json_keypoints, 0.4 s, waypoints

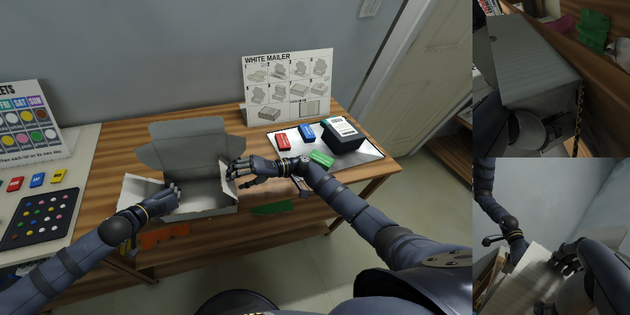R 464 -105 94, 8 83 -56, 5 55 83, 55, tips 15 12 124, 21 82 125, 4 82 125, -13 82 122, -27 83 110. L 522 120 38, 89 0 -45, 7 99 13, 0, tips 16 -38 125, 22 -52 126, 4 -52 123, -13 -48 121, -28 -51 109. Base. Head -14 50. Camera 123 -20 636, 62 -16 -77, -24 -97 0
{"right": {"points": [454.7, -204.5, 161.1, 462.0, -126.0, 63.2, 466.0, -84.5, 125.4], "thumb": [14.8, 12.3, 124.3], "index": [20.8, 82.3, 125.4], "middle": [3.5, 81.9, 125.1], "ring": [-12.9, 81.9, 122.0], "little": [-27.1, 83.2, 109.6]}, "left": {"points": [415.0, 120.0, 92.2, 522.7, 129.6, 39.1, 521.2, 109.9, 36.4], "thumb": [16.2, -38.2, 124.8], "index": [21.9, -52.1, 126.2], "middle": [4.3, -51.6, 123.5], "ring": [-12.8, -47.5, 121.1], "little": [-27.7, -51.3, 108.7]}, "base": [0.0, 0.0, 0.000], "head": [-0.246, 0.873]}

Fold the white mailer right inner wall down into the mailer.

{"right": {"points": [457.2, -182.8, 160.6, 462.6, -129.7, 46.8, 467.4, -75.0, 96.8], "thumb": [14.9, 12.1, 124.3], "index": [20.8, 81.5, 125.1], "middle": [4.5, 80.8, 125.1], "ring": [-12.8, 81.2, 122.0], "little": [-27.2, 83.3, 109.6]}, "left": {"points": [415.0, 121.6, 84.1, 523.4, 131.0, 32.5, 522.0, 111.3, 29.8], "thumb": [17.9, -54.3, 119.1], "index": [20.3, -41.0, 122.3], "ring": [-12.7, -46.9, 120.8], "little": [-27.6, -51.0, 108.7]}, "head": [-0.245, 0.873]}
